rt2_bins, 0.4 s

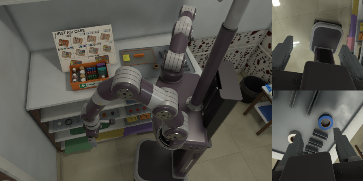R -41 -669 114, 1 2 -100, -63 -77 -2, 62. L 418 179 212, 0 0 -100, 0 -100 0, 94. Base. Camera 195 598 1168, 5 -60 -80, -99 -10 2

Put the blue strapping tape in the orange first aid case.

0 116 122 127 128 128 123 87 128 128 128 128 128 128 0 128 128 128
